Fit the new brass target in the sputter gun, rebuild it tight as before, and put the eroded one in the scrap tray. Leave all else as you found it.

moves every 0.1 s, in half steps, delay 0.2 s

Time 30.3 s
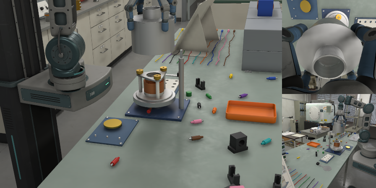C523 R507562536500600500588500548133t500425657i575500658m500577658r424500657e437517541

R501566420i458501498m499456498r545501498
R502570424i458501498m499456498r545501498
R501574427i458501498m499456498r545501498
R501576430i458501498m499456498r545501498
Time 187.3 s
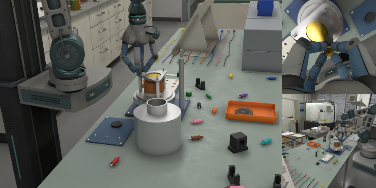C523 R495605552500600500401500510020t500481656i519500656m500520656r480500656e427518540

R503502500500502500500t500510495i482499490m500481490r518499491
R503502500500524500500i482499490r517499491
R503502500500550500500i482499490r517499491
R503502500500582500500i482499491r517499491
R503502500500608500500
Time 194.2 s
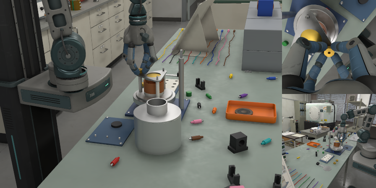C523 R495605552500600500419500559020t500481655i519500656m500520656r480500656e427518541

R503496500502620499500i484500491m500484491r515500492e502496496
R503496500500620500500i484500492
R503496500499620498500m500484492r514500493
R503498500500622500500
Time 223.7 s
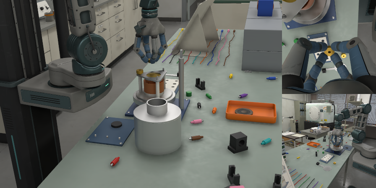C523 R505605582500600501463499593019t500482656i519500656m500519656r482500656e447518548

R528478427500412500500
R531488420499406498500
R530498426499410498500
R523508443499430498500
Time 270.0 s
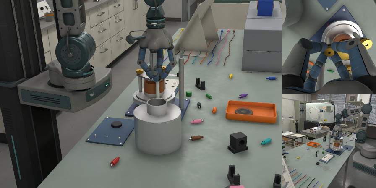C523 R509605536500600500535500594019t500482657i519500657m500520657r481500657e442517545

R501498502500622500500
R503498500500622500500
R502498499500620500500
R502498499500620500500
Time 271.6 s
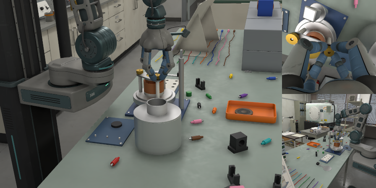C523 R510605537500600500428500430019t500482657i519500657m500519657r481500657e446519563

R499498498498608501500
R499498498498592501500t500510495i487500493m500484492r514500493
R499498498500556500500t500503499i495500498m500495498r505500498
R499496498500522500500t500499500i501500500m500501500r499500500
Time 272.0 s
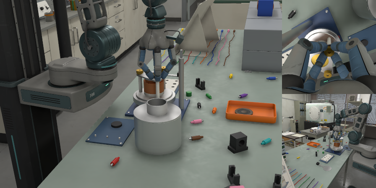C523 R510605537500600500400500506019t500482657i519500657m500520657r481500657e449519569

Rt500497500i503500500m500503500r497500500
Rt500495500i505500500m500505500r496500500
R500500500t500491499i509500500m500508499r492500499
Rt500493500i506500501m500506500r493500500
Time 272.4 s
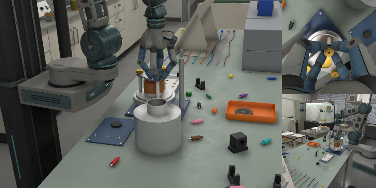C523 R510605536500600500403500523024t500479658i521500657m500522658r478500658e450519571

Ri504500500r496500500
Rm500501500
R498500501500480500500i501500500
R500500500500446500500e489500481
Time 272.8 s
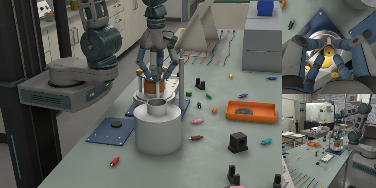C523 R510605536500600500403500523038t500471657i528500657m500528658r471500657e450519571

R500500500500416500500
R499500498500394500500
R500500500500384500500
R500500500500380500500
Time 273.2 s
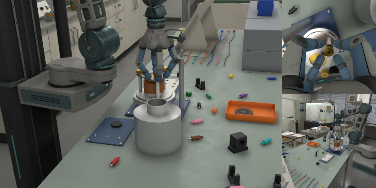C523 R510605536500600500403500477038t500471657i528500657m500529657r471500657e448519568

R500500500500380500500
R500500500500380500500e488498464
R500498500501380502500
R500498500503380500500
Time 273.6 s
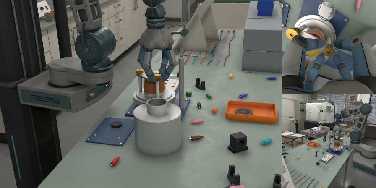C523 R510605537500600499456499410038t500471657i528500657m500529657r471500657e445519562

R500500500502380499500
R500500500500380500500
R500500500500380500500
R500500500500380500500
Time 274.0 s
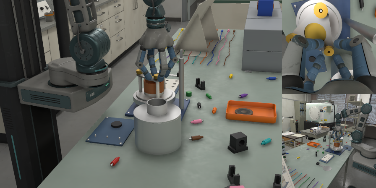C523 R509605537500600500543500410038t500471657i528500657m500529657r471500657e443518555

R500500500500380500500
R500500500500380500500
R502500499500380500500
R500500500500380500500
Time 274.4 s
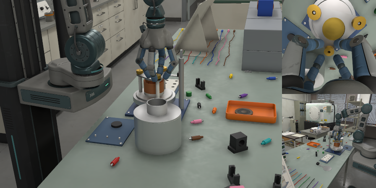C523 R509605537500600500597500477038t500471657i528500657m500529657r471500657e442518551

R500500500500380500500
R500500500500380500500
R500500500500380500500
R500500500500380500500
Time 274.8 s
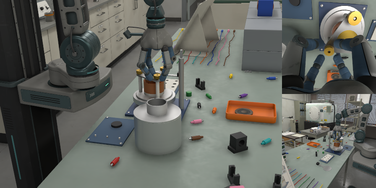C523 R510605537500600500578500562038t500471657i528500657m500529657r471500657e442517547

R500500500500382500500
R500500500500382500500
R500500500500388500500t500512500i488500500m500488500r511500500
R499498498499400498500
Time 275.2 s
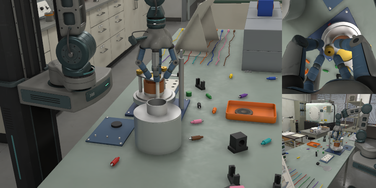C523 R510605537500600500501500600038t500471657i528500657m500529657r471500657e442517545

R500498500499428498500t500512500i488500500m500488500r512500500
R500500500500466500500t500502498i497500498m500496498r503500498
R500502500500512500500t500506496i490500494m500489494r509500495
R500502500500558500500t500511493i483500489m500482489r516500490
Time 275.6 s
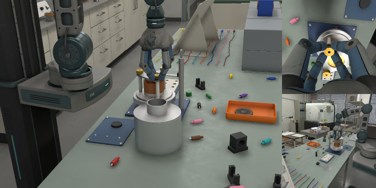C523 R510605536500600500442500581021t500481659i520500659m500521659r480500658e441517544

R500500500500590500500t500512494i482500490m500481489r517500491
R500498500500608500500t500511494
R500498500500616500500
R500498500500620500500e501500504
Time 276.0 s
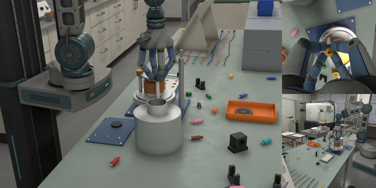C523 R510605536500600500485500599019t500482657i519500657m500519657r481500656e442517544

R500498500500622500500
R500498500500622500500
R502498499500620500500
R502498499500620500500
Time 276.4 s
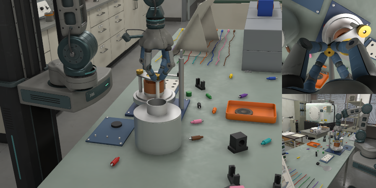C523 R509605537500600500567500574019t500482656i519500657m500519657r481500656e441517546

R502498499500620500500
R502498499500620500500
R502496499500620500500
R502496499500620500500
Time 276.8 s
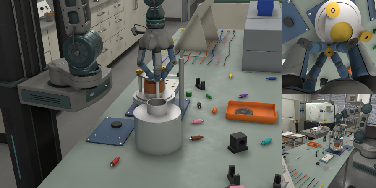C523 R509605537500600500600500494019t500482656i519500657m500519657r481500656e442518549

R502498499500622500500e503502515
R502498499500622500500
R502496499500620500500
R502496499499620498500
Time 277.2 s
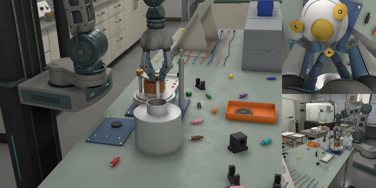C523 R509605537500600500557500418019t500482656i519500657m500519657r481500656e443518553

R500496497499620498500
R500496497500620500500
R500496497500620500500
R499496498499620498500e507502527
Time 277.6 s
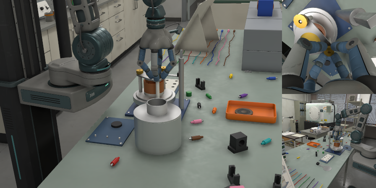C523 R510605537500600500472500404019t500481656i519500657m500519657r481500657e444518559

R499496498499622498500
R500496497500622500500
R500496500500614500500
R500496500498602501500
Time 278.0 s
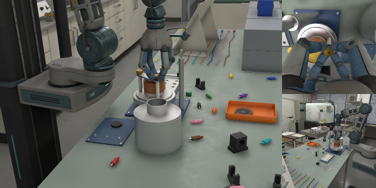C523 R510605537501600500407501462019t500482656i519500657m500519657r481500657e446519565

R499496498498574501500t500505498i491500496m500491496r508500496
R500496500500536500500t500501500i499500500m500501500r499500500e510500517
R499496498500510500500t500498500i502500500m500502500r498500500
Rt500496500i504500500m500504500r496500500
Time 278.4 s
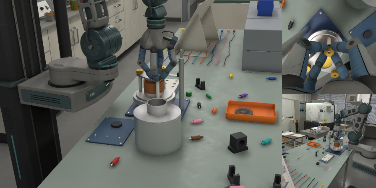C523 R510605537500600500403500526020t500481657i519500657m500520657r480500657e450519571

Rt500492500i508500500m500507500r493500500
Rt500493500r493500500
Rr496500500
R500500500500494500500
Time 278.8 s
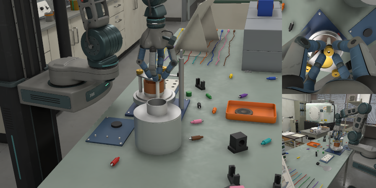C523 R509605536500600500404500527032t500475657i525500657m500526657r475500657e450519572

R500500500500462500500
R500500500500426500500t500499501
R500500500500402500500
R500500500500388500500
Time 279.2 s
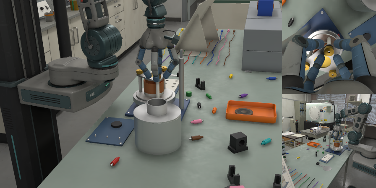C523 R510605536500600500400500508037t500472657i528500657m500528658r472500657e450519571

R500500500500380500500
R500500500500380500500
R500500500501380502500
R500500500501380502500e487498462
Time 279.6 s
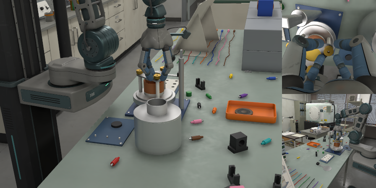C523 R510605536500600499427500431038t500471658i528500657m500528658r472500657e447519566

R500500500502380499500
R499500498502380499500
R500500500500380500500
R501500502500380500500
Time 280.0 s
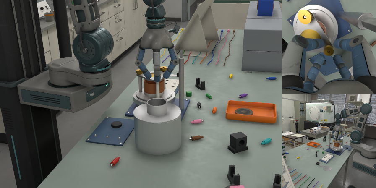C523 R509605536500600500508500400038t500471658i528500657m500528658r472500657e444518559

R500500500500380500500
R500500500500380500500
R500500500500380500500
R500500500500380500500
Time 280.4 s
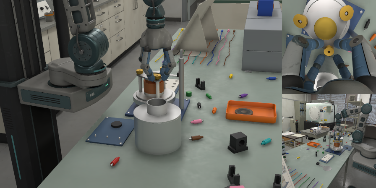C523 R509605536500600500583500444038t500471658i528500657m500528658r472500657e443518554

R500500500500380500500
R500498500500380500500
R500500500500380500500
R500500500498382501500
